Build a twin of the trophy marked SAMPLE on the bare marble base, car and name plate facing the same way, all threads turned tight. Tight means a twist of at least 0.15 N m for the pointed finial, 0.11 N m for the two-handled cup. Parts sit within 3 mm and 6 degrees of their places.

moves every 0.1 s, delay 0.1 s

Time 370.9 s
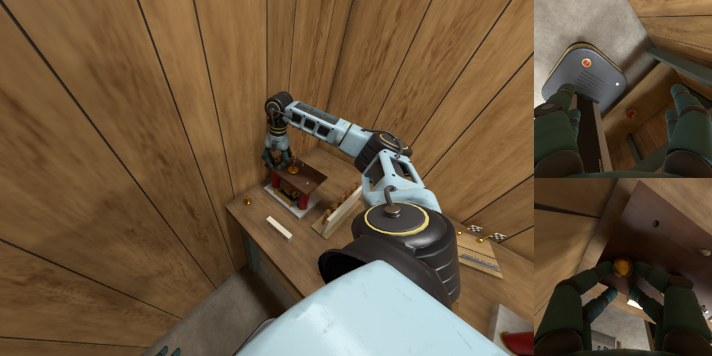C545 R509614380500600500596500471022t519481631i519519632m481515631r481485631e568570333 L436670235521592533504466594112t519566631i519434631m481434631r481566631e468612154 E458545

Rm500496501r500504501
Rt500507498i500489497m500492497r500508497
Rt500514495i500479491m500483491r500517491
Rt500518492i500472486m500477486r500522486
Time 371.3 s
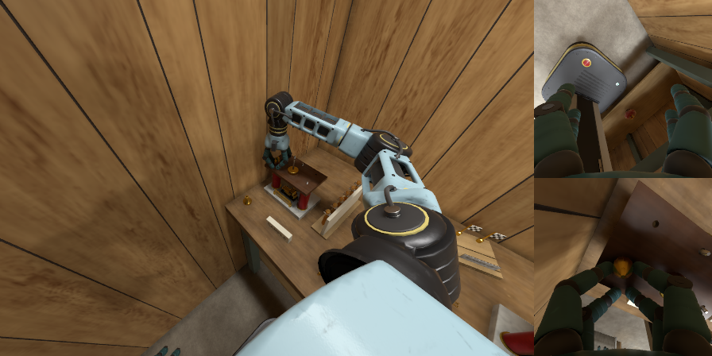C545 R509614380500600500596500471019t519482631i519518631m481508630r481492630e568570333 L436670235521592533504466594112t519566631i519434631m481434631r481566631e468612154 E458545

Rm500482489r500518489
Rt500517493i500472487m500482490r500518490
hold
Ri500472486
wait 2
R499498499500506500500
R498498500500514500500
R496499501500526500500
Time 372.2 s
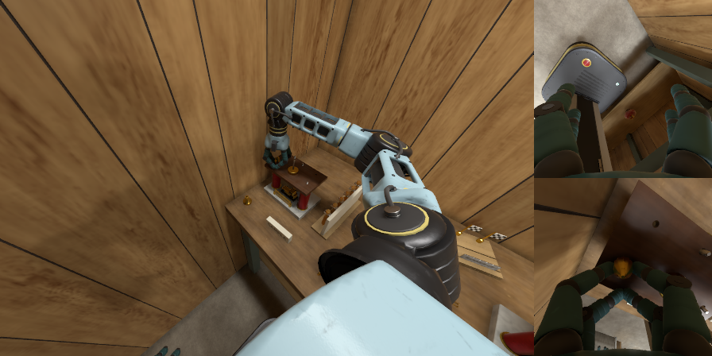C545 R509614380500600500595500470017t519484630i519517631m481505628r481495628e568570333 L436670235521592533504466594112t519566631i519434631m481434631r481566631e468612154 E458545

R495499502501536500500
R494499503501542500500
R495499503501544500500
R495498504500544500500
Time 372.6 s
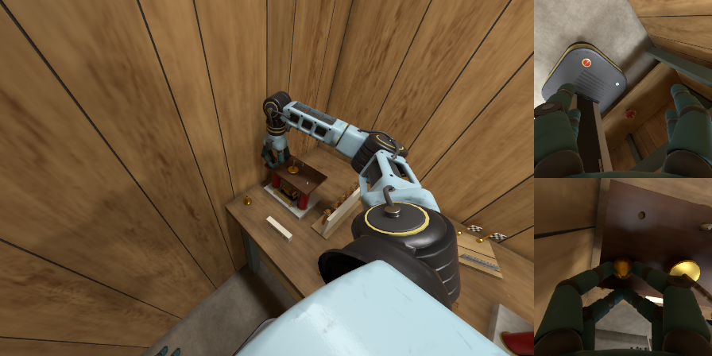C545 R507614381500600500579500438017t519484630i519517631m481505628r481495628e566571334 L436670235521592533504466594112t519566631i519434631m481434631r481566631e468612154 E458545

R496498505500544500500
R497498505500544500500
R498499505501544500500
R498499506501544500500
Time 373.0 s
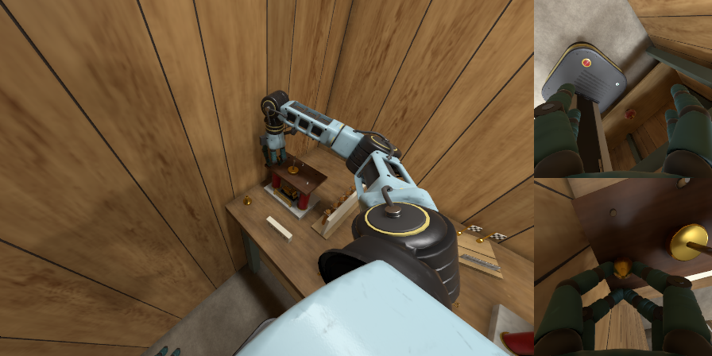C545 R506614383500600499538500408017t519484630i519517631m481505628r481495628e564572334 L436670235521592533504466594112t519566631i519434631m481434631r481566631e468612154 E458545

R499499506501544500500
R500498506500544500500
R501499505500541500500
R501499503500530500500
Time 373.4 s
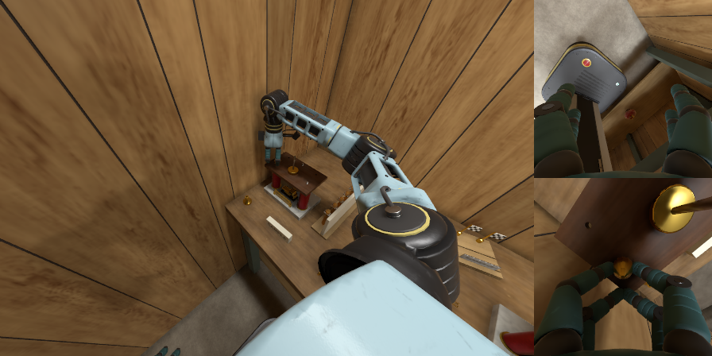C545 R505614385500600500488500401017t519484630i519517631m481505628r481495628e562573335 L436670235520592533504466594112t519566631i519434631m481434631r481566631e468612154 E458545

hold
hold
hold
R500499498500499500500
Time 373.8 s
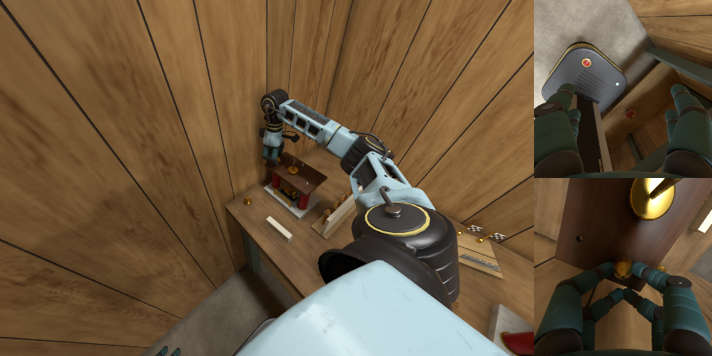C545 R506614386500600500463500407017t519483630i519517631m481505628r481495628e561573335 L436670235521592533504466594112t519566631i519434631m481434631r481566631e468612154 E458545

hold
hold
hold
hold
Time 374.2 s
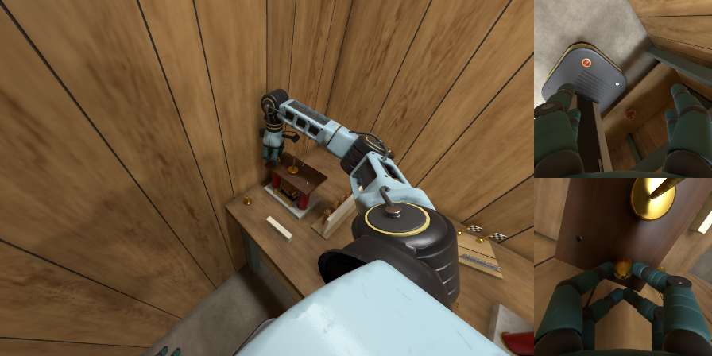C545 R506614386500600500464500407017t519483630i519517631m481505628r481495628e561573335 L436670235521592533504466594112t519566631i519434631m481434631r481566631e468612154 E458545

R499499498500494500500t500510497i500484494m500490495r500510495
R499499496500485500500t500501500i500498500m500499500r500501500
R499499493500467500500t500498500i500502500m500502500r500498500
R499499491501451500500t500496500i500504500m500504500r500496500
R500499489501439500500t500494500i500507500m500511501r500489501
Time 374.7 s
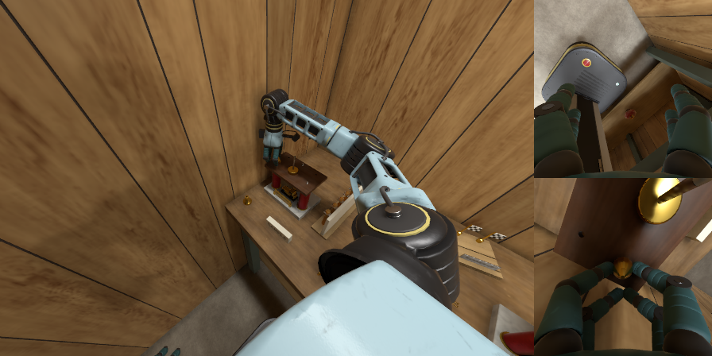C545 R505614385500600499479499402020t519482631i519518631m481507629r481493629e561573335 L436670235521592533504466594112t519566631i519434631m481434631r481566631e468612154 E458545

R502499488500434500500t500493500i500507500m500513502r500487502
R504499488500433500500t500497500i500503500m500511502r500488502
R506499490500437500500t500501500m500508501r500492501
R505499493500455500500i500499500r500495501
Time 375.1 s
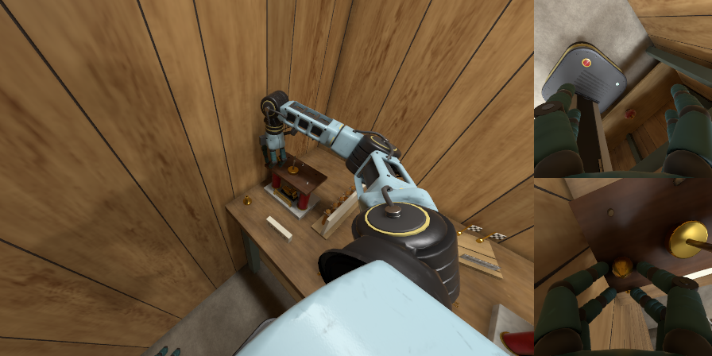C545 R506614382500600500550500413033t519475631i519525631m481519630r481482630e564572334 L436670235521592533504466594112t519566631i519434631m481434631r481566631e468612154 E458545

R503499496500475500500
hold
Rt500499500
hold
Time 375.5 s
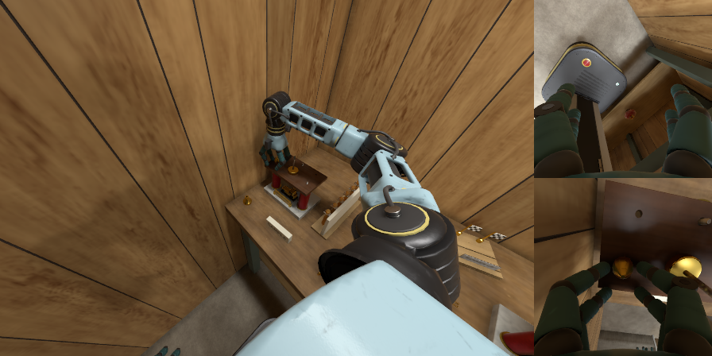C545 R507614381500600500580500440031t519477631i519524631m481523631r481477631e566571334 L436670235521592533504466594112t519566631i519434631m481434631r481566631e468612154 E458545

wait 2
Rt500504500i500494500m500496500r500505500
R501499499
Rt500504500i500494500r500505500
Rt500504500i500494499m500496500r500505500
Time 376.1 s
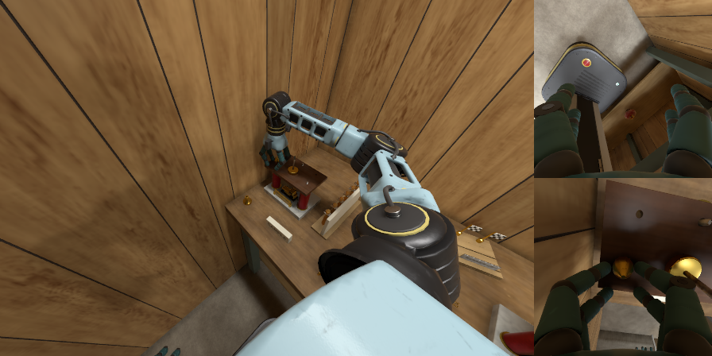C545 R507614381500600500580500440025t519479631i519520631m481521631r481480631e566571334 L436670235521592533504466594112t519566631i519434631m481434631r481566631e468612154 E458545

Rt500504500i500500499m500496500r500505500
Rt500499500m500496500r500505500
Rm500496501r500505500
Rm500496500r500504500
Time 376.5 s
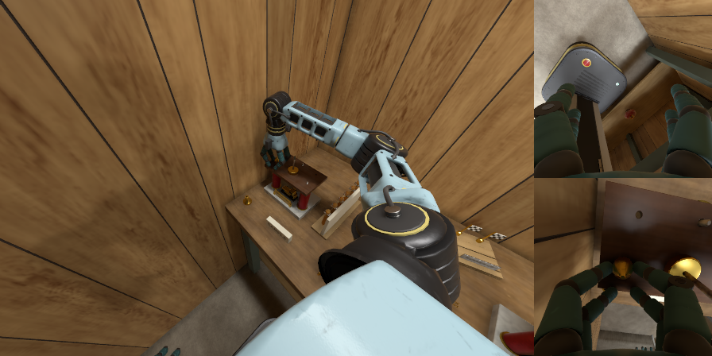C545 R507614381500600500580500440023t519481631i519520631m481516631r481486631e566571334 L436670235521592533504466594112t519566631i519434631m481434631r481566631e468612154 E458545

Rm500496500
Rt500503499i500496499m500496498r500504498
Rt500511497i500485495m500486494r500514494
Rt500517494i500476490m500478489r500522488
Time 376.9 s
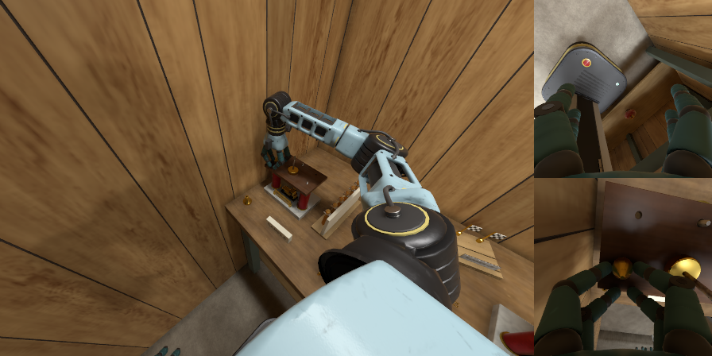C545 R507614381500600500580500440023t519480631i519519631m481512631r481490631e566571334 L436670235521592533504466594112t519566631i519434631m481434631r481566631e468612154 E458545

Rt500517493i500474488m500479488r500521487
R500498498t500517493i500473487m500481489r500520488
Rm500481489
hold
R500498498500500500500
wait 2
R499498499500507500500
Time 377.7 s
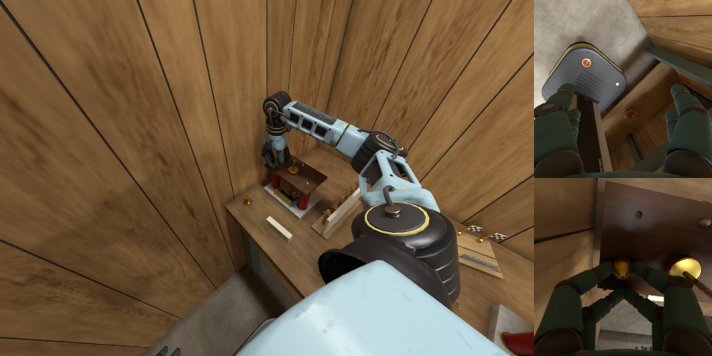C545 R507614380500600500580500440019t519482630i519517630m481506628r481496628e566571333 L436670235521592533504466594112t519566631i519434631m481434631r481566631e468612154 E458545

R498498500500515500500
R497498501500520500500
R497498501500521500500
R498498500501515500500
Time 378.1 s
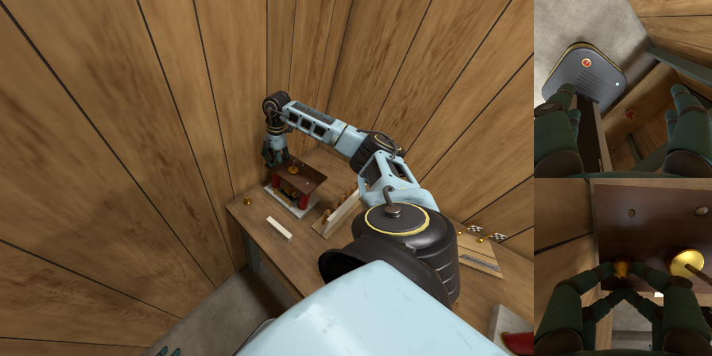C545 R507614381500600499569499428018t519483630i519517630m481506628r481496628e566571334 L436670235521592533504466594112t519566631i519434631m481434631r481566631e468612154 E458545

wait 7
R500497499
hold
hold
R499497500500508500500
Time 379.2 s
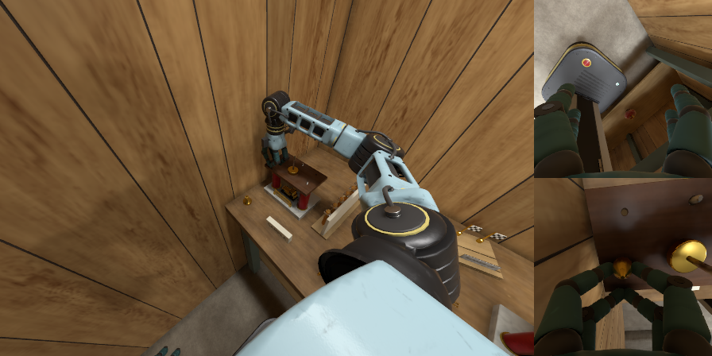C545 R506614381500600500562500421017t518483630i519516630m481506628r481496628e565571334 L436670235521592533504466594112t519566631i519434631m481434631r481566631e468612154 E458545

R498498501500515500500
R498497502500521500500
R498497502500521500500
R498497501501516500500
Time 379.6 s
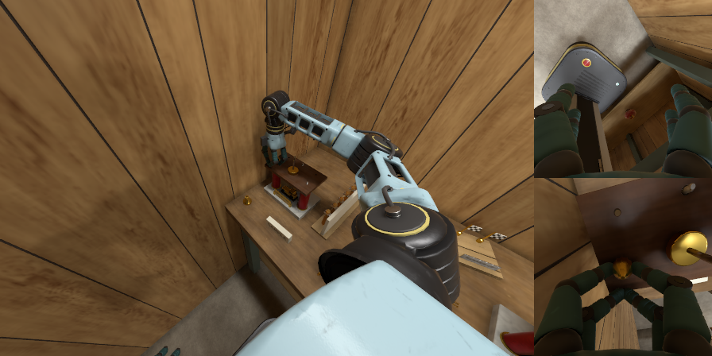C545 R506614382500600499548500412017t518483630i519517630m481506628r481496628e564572334 L436670235520592533504466594112t519566631i519434631m481434631r481566631e468612154 E458545

hold
hold
hold
hold
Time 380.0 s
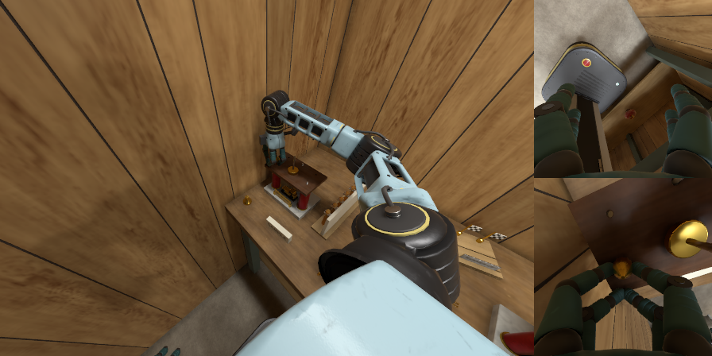C545 R506614382499600500539500408017t518483630i519517630m481506628r481496628e564572334 L436670235521592533504466594112t519566631i519434631m481434631r481566631e468612154 E458545

R499498499500505499500
R499498500500509499500
R499497500500509500500
hold
hold
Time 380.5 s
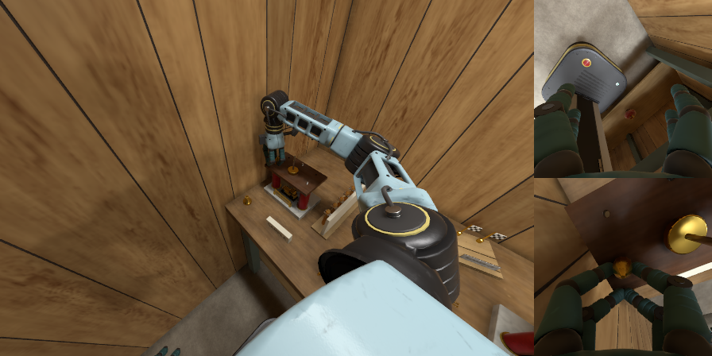C545 R505614383500600499532499405017t518483630i519517630m481506628r481496628e563572334 L436670235521592533504466594112t519566631i519434631m481434631r481566631e468612154 E458545

hold
Rt501512495i499480491m500485492r500515492
Rt500504499i500493498m500495498r500505498
Rt500499500i500501500m500501500r500499500
Rt500497500i500503500m500503500r500497500
Rt500495500i500504500m500505500r500495500
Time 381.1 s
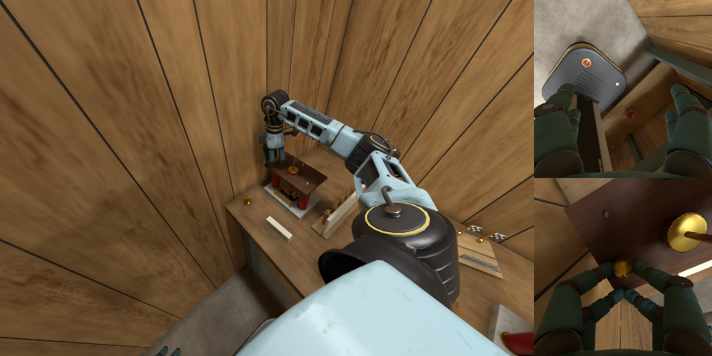C545 R506614383499600499531500405021t518482630i519519631m481508629r481494629e563572334 L436670235521592533504466594112t519566631i519434631m481434631r481566631e468612154 E458545

Rt500489500i500510499m500515501r500483501
Ri500509500m500516502r500482502
Rt501496501i500505501m500513502r500485502
Ri500501500
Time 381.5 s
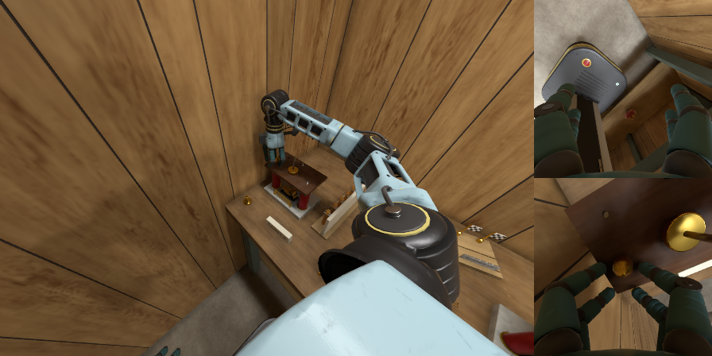C545 R505614383499600500531500405039t518472630i519527631m481521630r481479630e563572334 L436670235521592533504466594112t519566631i519434631m481434631r481566631e468612154 E458545

Ri500499500m500504500
Rt500501500m500502500r500498500
R500493499
R500484498r500499500
R501468497
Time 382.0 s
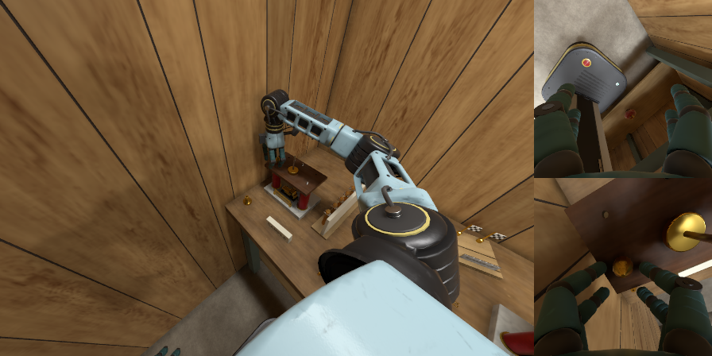C545 R506614383499600500531500405038t519473631i519527631m481526631r481474631e563572334 L436670235521592533504466594112t519566631i519434631m481434631r481566631e468612154 E458545

R502455495500501499500
R505446490500502499500e501480503
R507446484500504499500e506473502
R507455484e509474500
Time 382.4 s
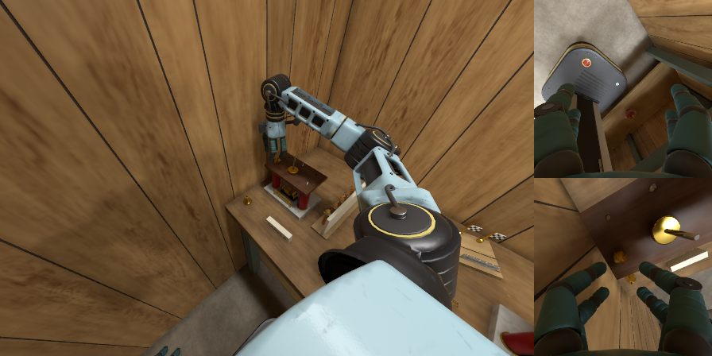C545 R506601382500600500530500405038t519473631i519527631m481526631r481473631e563568335 L436670235521592533504466594112t519566631i519434631m481434631r481566631e468612154 E458545

R505468488500503500500e505482500
R502482493e503488500
Re500496500
hold
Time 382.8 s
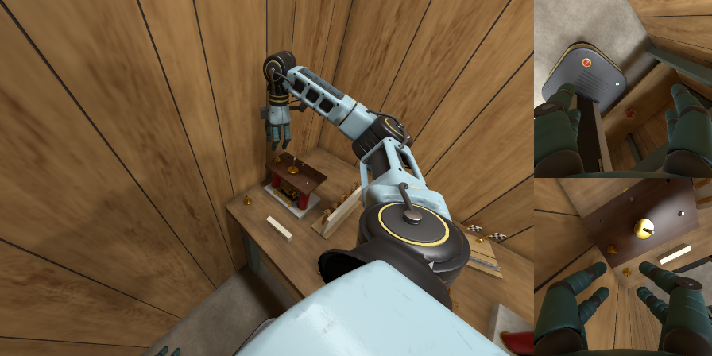C545 R508589378500600500526501403038t519473631i519527631m481526631r481473631e565561336 L436670235521592533504466594112t519566631i519434631m481434631r481566631e468612154 E458545

hold
R500499498500501500500
hold
hold
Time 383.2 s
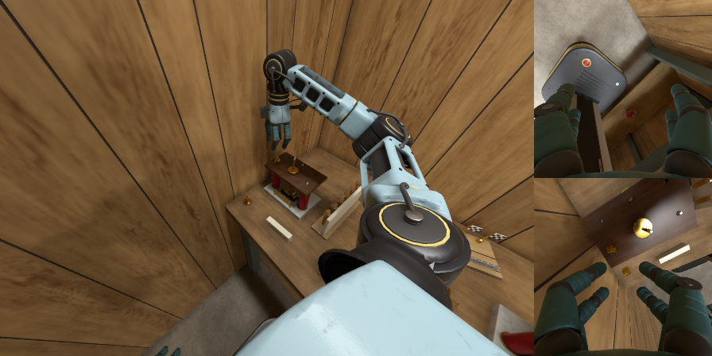C545 R508588378500600500526500403038t519473631i519527631m481526631r481473631e565561335 L436670235521592533504466594112t519566631i519434631m481434631r481566631e468612154 E458545

R500499499
B496500497
B486501488
B471502475
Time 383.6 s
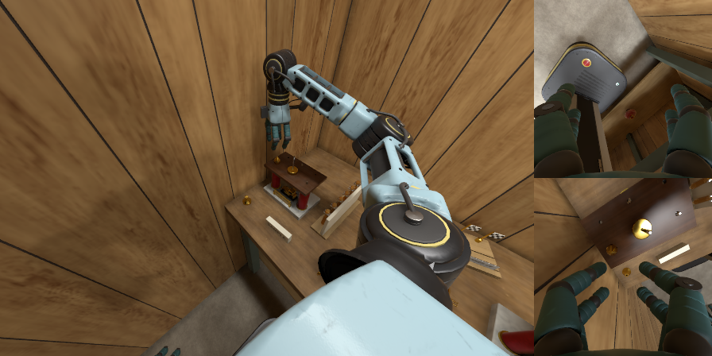C545 R508589378500600500525500403038t519473631i519527631m481526631r481473631e565561335 L437670235521592533504466594112t519566631i519434631m481434631r481566631e469612154 E458545

B456503462
B446504453
B441504449
B441504449
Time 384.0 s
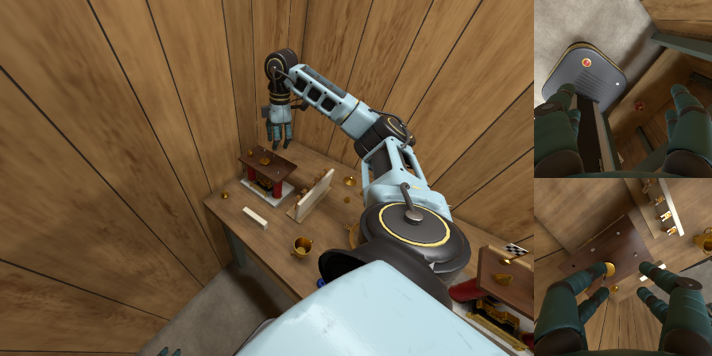C545 R508588377500600500525500403038t519473631i519527631m481526631r481473631e561561338 L436670234520592533504465594112t519566631i519434631m481434631r481566631e468612155 E458545

B445504453
B454504460
B467502471
B483501485
